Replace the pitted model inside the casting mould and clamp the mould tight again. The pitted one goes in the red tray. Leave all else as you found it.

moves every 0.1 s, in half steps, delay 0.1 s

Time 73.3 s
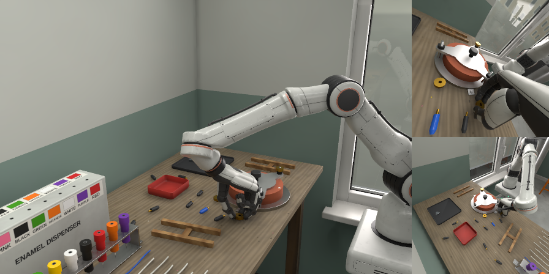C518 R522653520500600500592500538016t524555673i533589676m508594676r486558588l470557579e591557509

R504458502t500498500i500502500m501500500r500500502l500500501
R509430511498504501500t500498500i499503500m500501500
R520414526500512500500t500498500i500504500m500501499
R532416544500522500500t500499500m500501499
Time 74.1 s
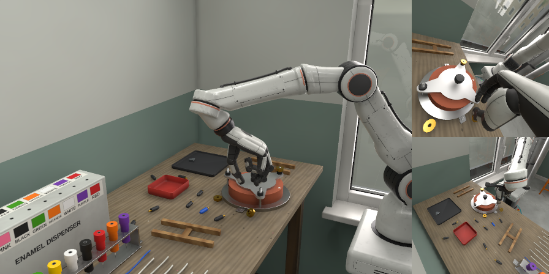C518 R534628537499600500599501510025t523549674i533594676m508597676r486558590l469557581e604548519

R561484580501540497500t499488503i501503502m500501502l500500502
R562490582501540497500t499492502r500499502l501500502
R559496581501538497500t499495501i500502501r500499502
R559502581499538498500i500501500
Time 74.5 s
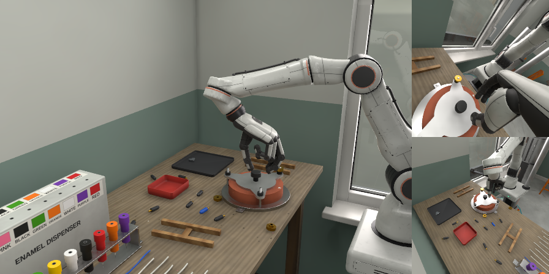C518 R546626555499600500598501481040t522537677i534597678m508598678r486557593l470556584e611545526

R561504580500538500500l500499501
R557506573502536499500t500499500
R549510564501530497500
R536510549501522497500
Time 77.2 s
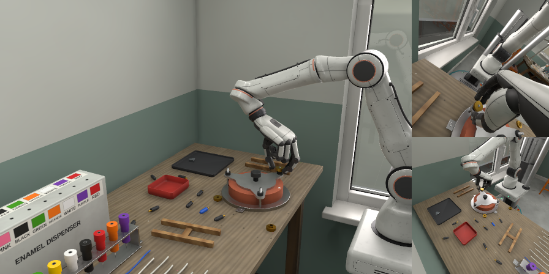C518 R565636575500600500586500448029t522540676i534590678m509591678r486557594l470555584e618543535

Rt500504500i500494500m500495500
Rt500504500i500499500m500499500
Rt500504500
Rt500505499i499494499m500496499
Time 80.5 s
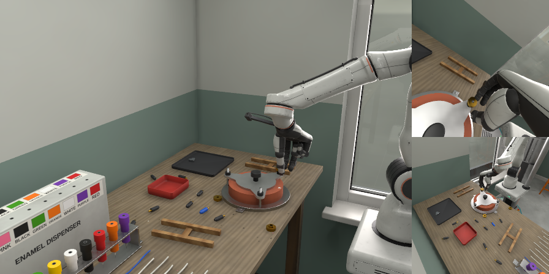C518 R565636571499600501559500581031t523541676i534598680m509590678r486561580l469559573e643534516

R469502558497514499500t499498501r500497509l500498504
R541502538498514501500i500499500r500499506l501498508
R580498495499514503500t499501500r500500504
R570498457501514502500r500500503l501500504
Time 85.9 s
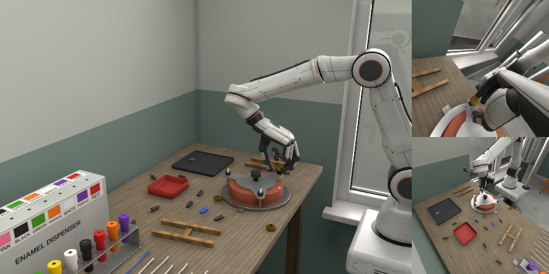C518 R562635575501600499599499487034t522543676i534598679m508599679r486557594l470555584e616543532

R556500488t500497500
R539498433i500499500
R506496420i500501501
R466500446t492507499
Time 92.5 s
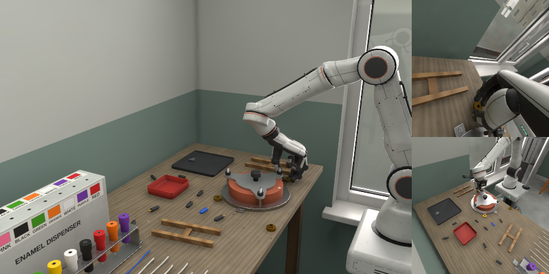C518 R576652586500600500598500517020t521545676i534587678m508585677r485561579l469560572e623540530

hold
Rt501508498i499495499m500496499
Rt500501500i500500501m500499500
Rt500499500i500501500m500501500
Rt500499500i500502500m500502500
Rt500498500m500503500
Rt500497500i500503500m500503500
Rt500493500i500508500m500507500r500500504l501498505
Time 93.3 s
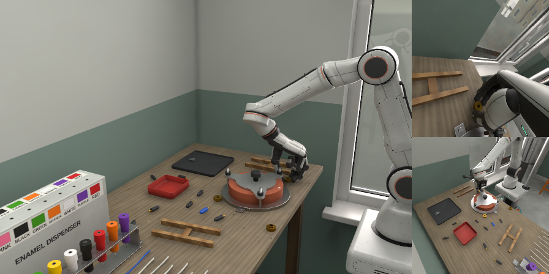C518 R576653586500600500598500517023t521544676i534588678m508588677r485561579l469560572e623540530

Rt501491501i500509500m501507500r500498505l500498504
Rt501490501i500509500r500497510l501497508
Rt501491502i500507501m501502501l500499505
Rt501491502r500500505l500500505
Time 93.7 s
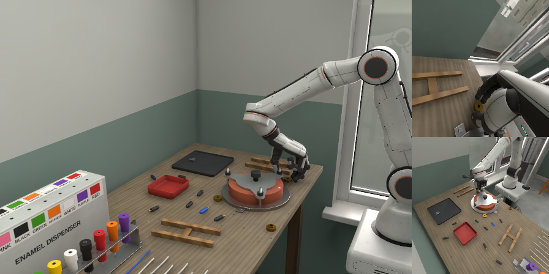C518 R576653586500600500598500517035t521539675i534596677m509595677r486558587l469557578e623540530

Rt500497501m500501500r500499505l501499505
R500490500t500507499i500497500m500497499r500500502l501499502
R500468500t501515497i499493499m500494498r500500498l501500498
R500446500t502522495i499489498m499490497r500500496l501501496
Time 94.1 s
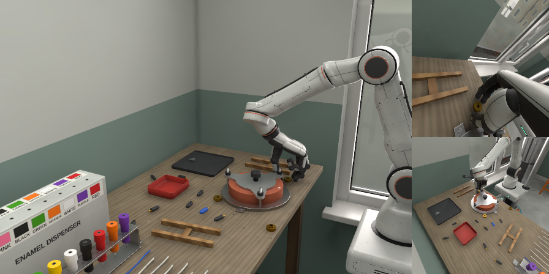C518 R575650586500600500598500517030t522543675i533595678m509593677r486558591l469556582e624540529

R502438499t499495501i500500501m500503501r500500503l501500502
R502452499t499487503i501503501m500506502r500500503l500500502
R502478499i501505501r500500503
Rr500500501l500500502
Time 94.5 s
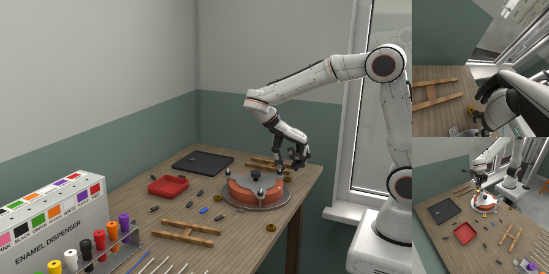C518 R576640586500600500598500517034t521539676i534594678m509595678r486557593l469556583e627538527

Rl501499502
Rr500500501
Rt500498500i500503501m500499500
Rt499488502i498516503m499488492
Rt500469503i496535503m498473468
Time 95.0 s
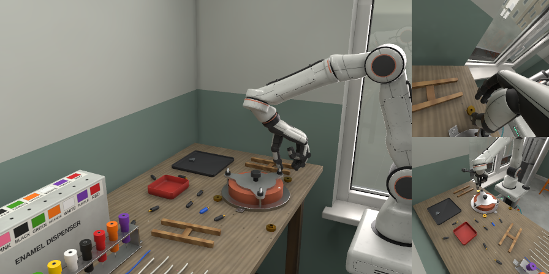C518 R576640586500600500598500517038t521537677i534597679m509595678r486557594l470555585e627538527

Rt500458500i491543499m499471447
Rt501459496i493535496m502483444
Ri492520495m502493461
Rm501499483
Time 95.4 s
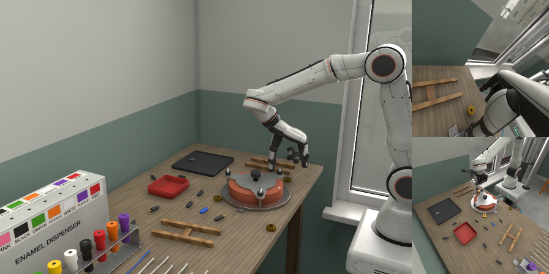C518 R576640586500600500598500517091t521491677i525644678m508564618r486557594l470555585e627538527

Rm500498493
hold
hold
Rm500500499
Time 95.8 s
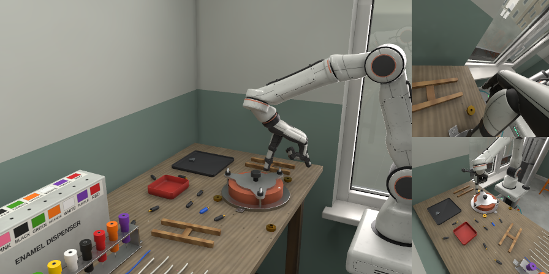C518 R576640586500600500598500517099t522484675i522648676m509562606r486557594l470555585e627538527

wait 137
R500478496t500510501i500496501
R497460488503498501500t500516502i500491502
R491454466508490502500t500517501i500490501
R486462441511482503500t499514500i499488500
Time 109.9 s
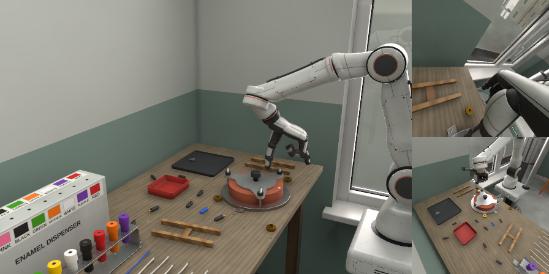C518 R575635584499600501598500519084t522496677i522642678m509562606r486557594l470555585e630537524

R482470422516476504500t499512500i499488500
R478480415517474506500t500513500i500487500
R477486409517474506500t500515500i500487500
R478492411516474507500t500512500i500488500
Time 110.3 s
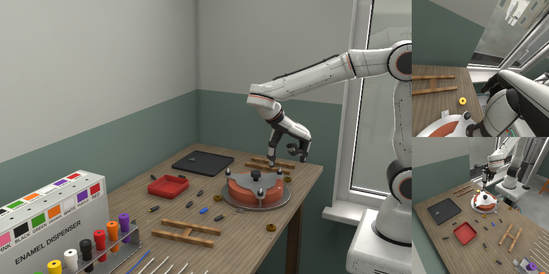C518 R570629568495599514593500537060t521513677i521626678m509562606r486557594l470555585e640535516

R478496411514472508500t500510500i500488500
R478498411515472510500t500508500i500488500
R479502413513474511500t500508500i500488500
R478506411512472512500t500502500i500493500
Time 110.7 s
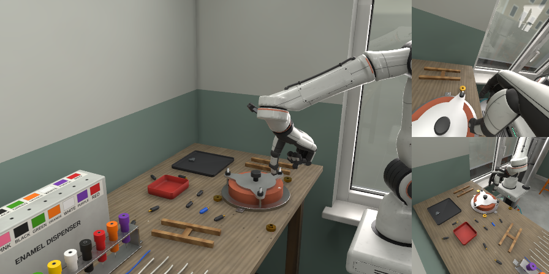C518 R564628549485596525584499555039t521525677i521610678m509562606r486557594l470555585e646534514

R477508414512472512500t501509499i501489499m500500498r500500498l500500498
R477510414512472512500t500499500i500498500m500501500r500500501l501500500
R480516414510472513500t500503500i500497500m500500501r500500501
R478520415509472516500t501515497i502485497m500500499r500500499l500500499
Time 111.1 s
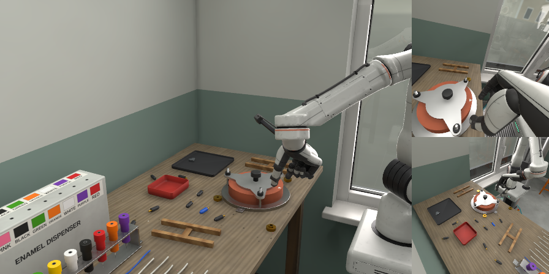C518 R558630530471591530571499571030t522531676i522602678m509562605r486557593l470555584e647534513

R478524415509472516500t500501500i500499500m500500501r500500499l500501500
R478526415508472514500t500508499i500492499m500500499l500500499
R482534425505474513500t499492502i498508502m500500501r500500501l500500501
R482540434505476513500
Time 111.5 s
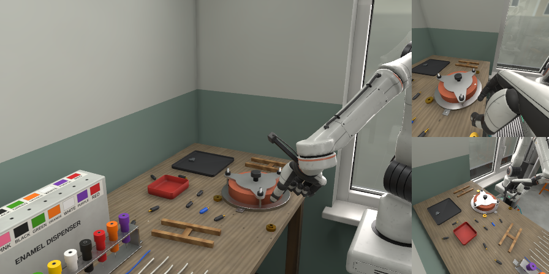C518 R553635512455584530555499583020t522537676i522595677m509562605r486557593l470556584e643535509

R487542450503482510500
R492540467501488506500t500498500l501500500
R495532484
R497522495498496501500
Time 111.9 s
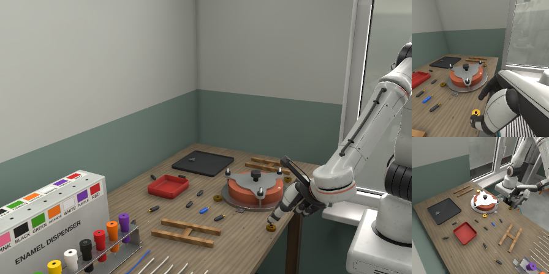C518 R550644501447580528546499589028t521532677i521601678m509562605r486557594l470555584e637536503

R500512500
hold
hold
hold
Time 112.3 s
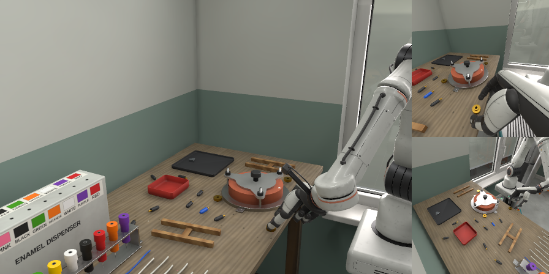C518 R549646501446580527544500590028t521532677i521601678m509562605r486557594l470555584e637536503

hold
hold
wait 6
R494516510502502499500
R491534519503504498500
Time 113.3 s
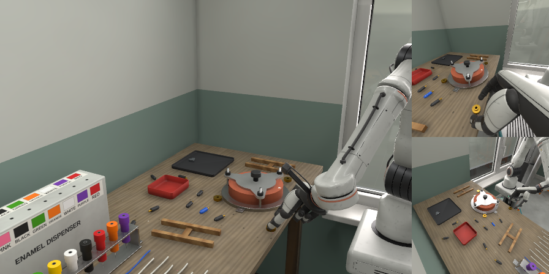C518 R549647502447580528545499589028t521532677i521601678m509562605r486557594l470555584e636536502

R493536516503504498500
R497528506
R501514502
R502508503
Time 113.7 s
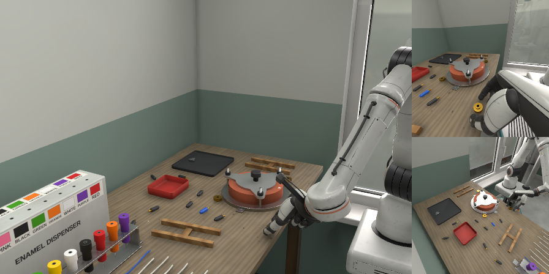C518 R548653503447580529546498589027t524533676i521601678m509562605r486557594l470555584e632537500

hold
Rt496498501
R499506503502500499500t496501501i500497500
R500504504t497504500i500495500
Rt497504500i500494500
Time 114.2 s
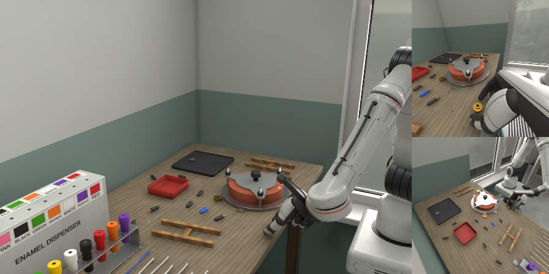C518 R548653503447579529546498589026t524534677i522600678m509562605r486557594l470555584e632537500

R501504506t497506500i500494500
Ri500494500
Rt497506500i500494500
Rt497507499i500494500
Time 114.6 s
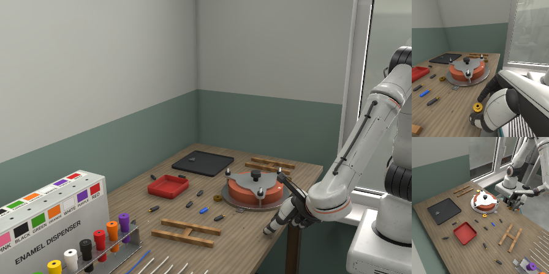C518 R548653503447579529546498589019t524536678i522591678m509562605r486557594l470555584e632537500

Rt497508499i500494500
Ri500493500
Rt497506499i500498499
Rt497505499
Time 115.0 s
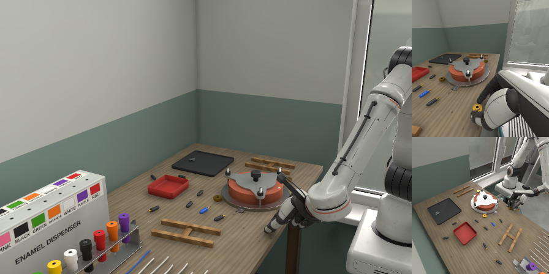C518 R548653504447579530546498589011t524541677i522586679m509562605r486557594l470555584e632537500

Ri501494498
Rt498511497i502487497m500500496r500501497l500501497
Rt498517495i503481495r500500496l501500496
Ri502484495m500500495r500500496l501501496
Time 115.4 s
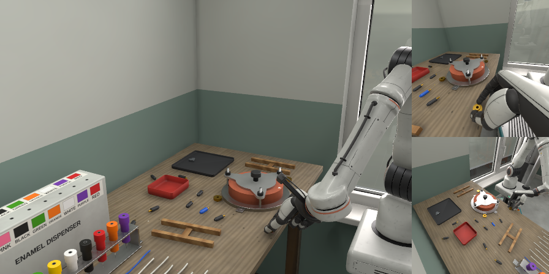C518 R548653504447579530546498589008t525543677i523583678m509562602r486558591l470556582e632537500

Rt498511497i501490497m500500495r500500496l501501496
Rt497506499i500496499r500500496
R498504501m500500496r500501497l500501497
R488504495m500500499l500500499
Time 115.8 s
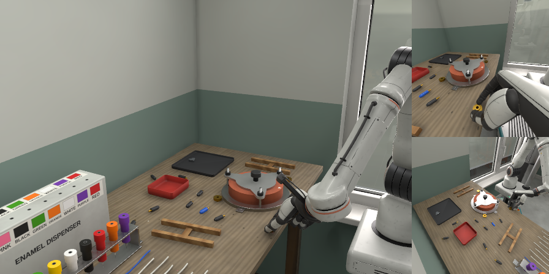C518 R548653504447579530546497589009t524543677i522584678m509562597r486557587l470557578e632537500

R478504490
R471504487t498504499i501492498m500500501r499501501l500499501
R470504485
R468504484
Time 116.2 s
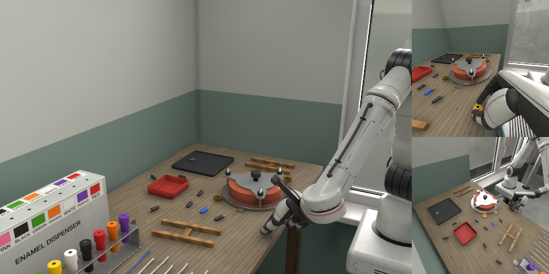C518 R543653501448580530547497588008t523545677i522585679m509562598r486558587l469557578e628539497

R468504484
R468504484
R468504484
R468504484
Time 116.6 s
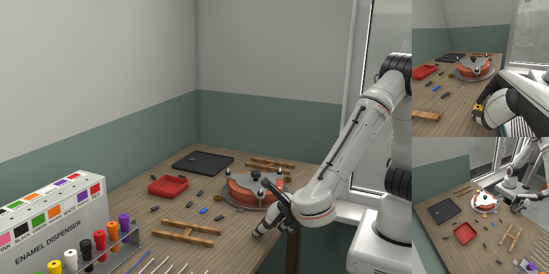C518 R536653497448580530547497588008t523545676i522585679m509562598r486558587l469557578e623541494

R468502484
R470504485
R471504487
R482502492t499504499m500500501l501500501
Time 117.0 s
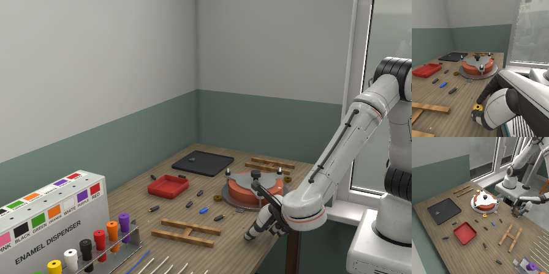C518 R531653494448580530547497588008t523544676i522585679m509562598r486558587l469557578e620543492

hold
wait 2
Rt500502499i501496499
Rt500501500i500501500
Rt500499500
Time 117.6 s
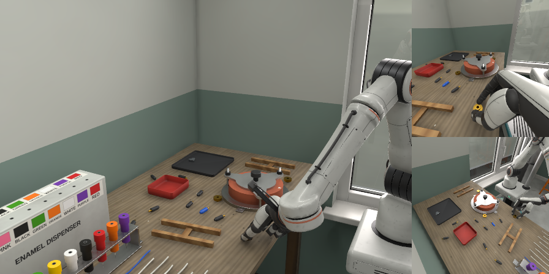C518 R529653494447580530546497588009t523544676i522585679m509562598r486559587l470557579e618543491

R500502500t500498500i500502500
Rt499497500i499502500
Rt499497500i499503500
Rt498490500i499512499m500500502r500499502l500499502
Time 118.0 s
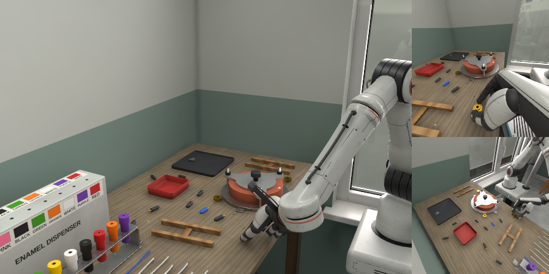C518 R529653494447580530546497589011t524542676i522587679m509562599r486559587l470557579e618544491

Rt497485500i499517499m500500503r500500503l500500502
Rt496483500i499518499m500499505r500500503l501499503
Rt495486500i499506500m499500503r500500503l501500502
Rt495489500i500498500m499500503l501500502
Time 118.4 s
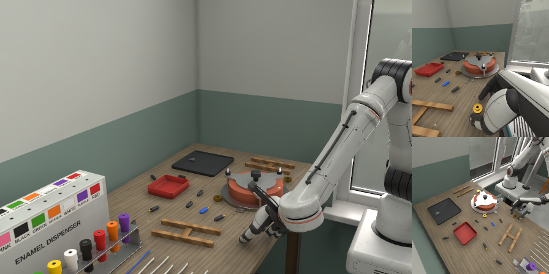C518 R529653494447580530546497589029t524532676i521603678m509562602r486558590l469556581e618543491

Rr500499502l500500502
Rt495494501m500500502r500499502
Rt494496501i500498500
Rl501500501
Rt494497501
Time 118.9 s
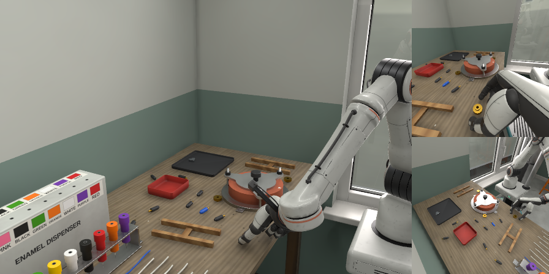C518 R529653494447579530547498588034t523527676i521602678m509562605r486557593l469556584e618543491

Rt494498500
hold
Rt494498500
Rt493499500
hold
Rt493500500
hold
hold
Rt493500500
Rt493501500
hold
Rt492501500
hold
hold
Rt492501499
hold
Rt492502499
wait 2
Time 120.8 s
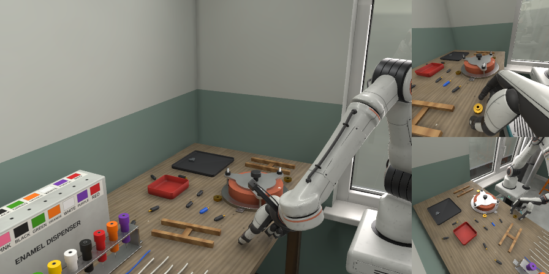C518 R529652493447579529546499589031t521529676i521601678m509562605r486557594l470555585e619543491

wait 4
Rt493503498
hold
hold
Rt493503499
hold
hold
Rt493503500
hold
hold
R502480503500496493500
R501456506497488488500
R497454506492478479500t501500500
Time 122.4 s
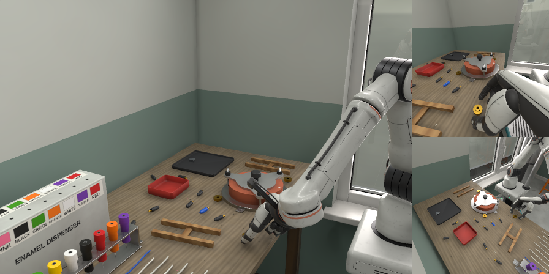C518 R529650493449581528544498590028t515532676i521601678m509562605r486557594l470555585e619543492

R493468509489470469500t506500500
R491480508490466467500t506500501
R491482508491464466500
R492484507495464464500t502501500
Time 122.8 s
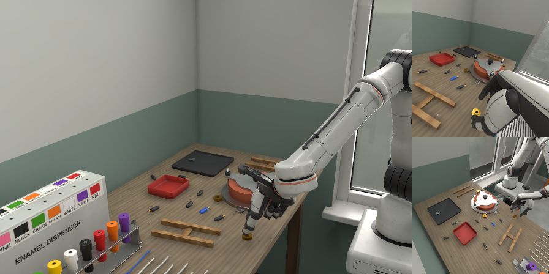C518 R528644494466594509519497598028t520532677i521601678m509562605r486557594l470555585e627538500

R491484505498466464500
R490484503499466463500t501500500
R490486503500464465500
R490488503503464466500
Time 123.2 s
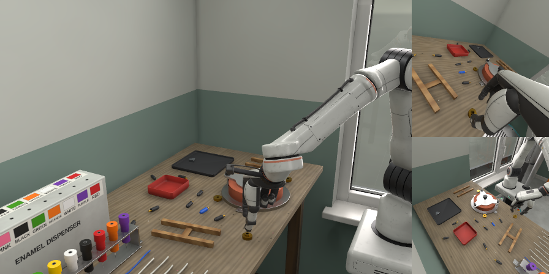C518 R527641495492600503491496600027t521533677i521601678m509562605r486557594l470555585e626538502

R491490501506464466500
R494494497509462467500
R495498496510460469500
R498502497512460472500
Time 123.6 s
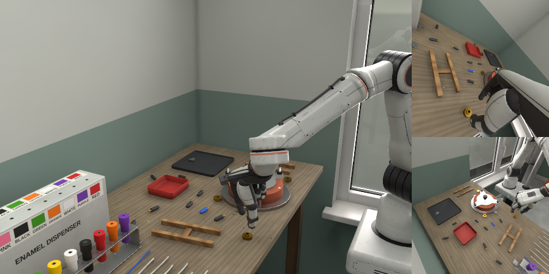C518 R527640494516598510463497593028t521532677i521601678m509562605r486557594l470555585e621540500

R497502495514460476500
R500504493515460475500
R500502493516460476500
R500504493517460478500
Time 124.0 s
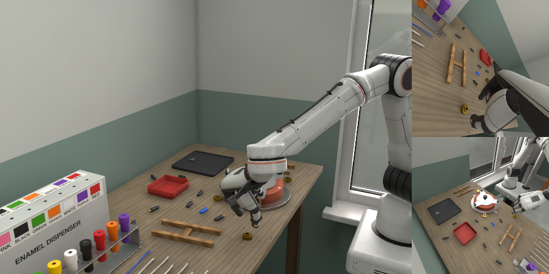C518 R527640494529591528436497577028t521532677i521601678m509562605r486557594l470555585e619542497

R502504492520460479500
R504504491522460482500
R504504491523460484500
R505506493526460485500
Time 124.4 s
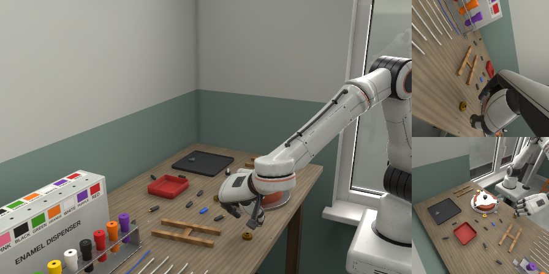C518 R527640493530580552416497553028t521532677i521601678m509562605r486557594l470555585e618543494

R506508494527460487500
R508512493528462488500
R508516493531462489500
R508524493533464490500
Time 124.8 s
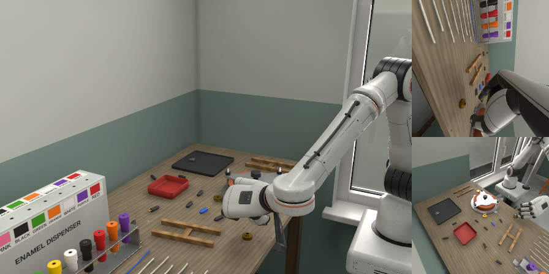C518 R527642493520566573404497529028t521533677i521601678m509562605r486557594l470555585e619543492

R509528495533466492500
R510536497535466496500
R510540497533468497500
R506538499522480499500
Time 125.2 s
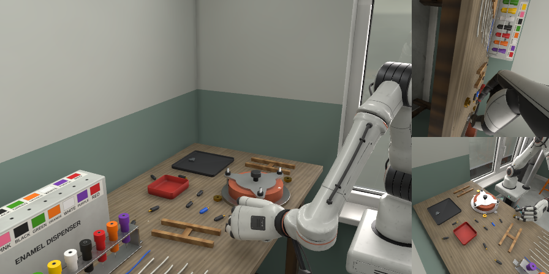C518 R528649492499541591400498500028t521533677i521601678m509562605r486557594l470555585e617546485

R503532501507492500500
R502520503500498500500
R501506502
hold
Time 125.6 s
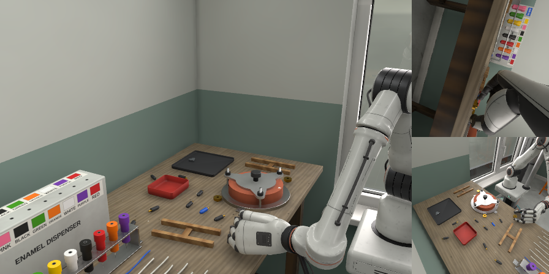C518 R528653492496537593400498496028t521533677i521601678m509562605r486557594l470555585e615548482

hold
R501498502500500500500
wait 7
R498504501
R497510499
hold
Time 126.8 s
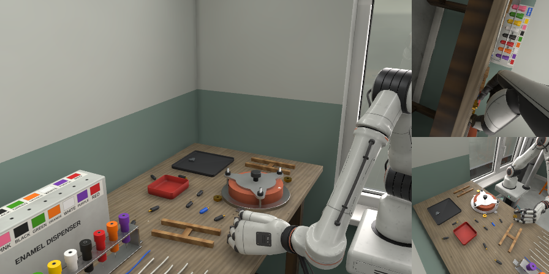C518 R528654492496537593400498496028t521533677i521601678m509562605r486557594l470555585e615548482

hold
Rt501502500
R501500502t501508499i500494499m500500498r500500498l500500498
Rt502513498i502488498m500500495r500500496l501500496
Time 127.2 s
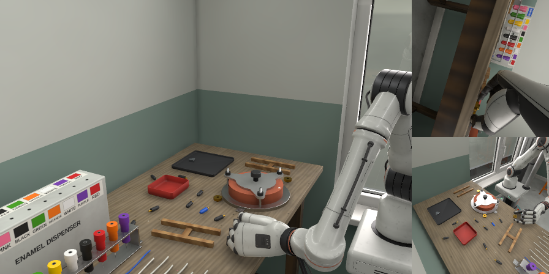C518 R528654492496537593400499496026t520534677i521600678m509562605r486557593l470556584e614549481

Rt501499500i500500501m500500501r500500501l500500501
Rt501494501i499504501r500500502l500500502
R501500502t501490501i499507501m500500503
Rt501493501i499504500m500501501
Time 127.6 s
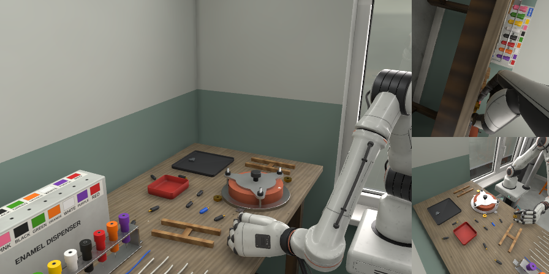C518 R527654492496537593400499496024t520535676i522599678m509561605r486557594l469555585e614549481

Rt502495500i500501500
hold
Ri500499500
Rt502504500i500495500
R501500502t501505500
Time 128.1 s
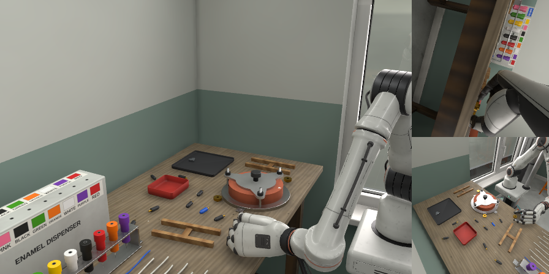C518 R527655492496537593400499496029t520531676i522600678m509562605r486557594l469555585e614549481

R501502502i500495500
Rt501504500i500495500
Rt502504500i500494500
Rt502504500
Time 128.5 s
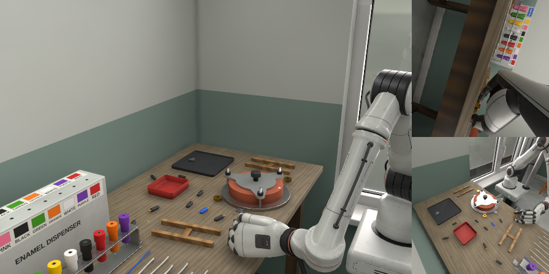C518 R527655492496537593400499496023t520535676i521596679m509562605r486557594l469555585e614549481

Rt501504500i500493499
Rt502505500i501493499
hold
Rt502505500i501495500
